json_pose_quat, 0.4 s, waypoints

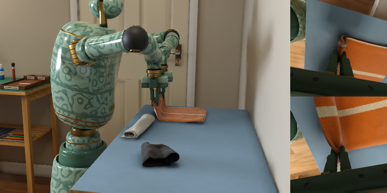R 390 -129 871, 3 0 -100, 100 0 3, 8. L 394 35 872, 3 0 -100, 100 1 3, 7. Base. Camera 629 -1610 1217, -18 96 -21, 98 19 1
{"right": {"position": [0.390, -0.129, 0.871], "rotation": [0.012, 0.709, 0.705, 0.012], "gripper": 0.008}, "left": {"position": [0.394, 0.035, 0.872], "rotation": [0.010, 0.704, 0.710, 0.011], "gripper": 0.007}, "base": [0.000, 0.000, 0.000]}

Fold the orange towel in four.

{"right": {"position": [0.452, -0.130, 0.906], "rotation": [-0.023, 0.709, 0.704, -0.022], "gripper": 0.004}, "left": {"position": [0.457, 0.035, 0.906], "rotation": [-0.025, 0.703, 0.710, -0.023], "gripper": 0.005}}
